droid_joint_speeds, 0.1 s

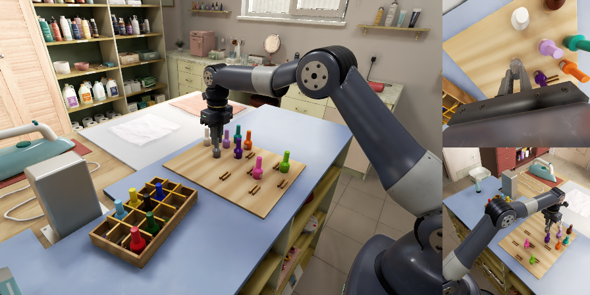R joints 7 60 38 0 83 -3, 684 -80 77, -1 0 -100, -8 -100 0, 15. Torso joints 530. Base. Camera 205 499 492, 53 -68 -51, -78 -63 2

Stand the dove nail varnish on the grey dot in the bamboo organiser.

[-0.01, -0.07, -0.12, 0.00, 0.19, 0.01, 1.00, 0.000, 0.000, 0.000, 0.00]
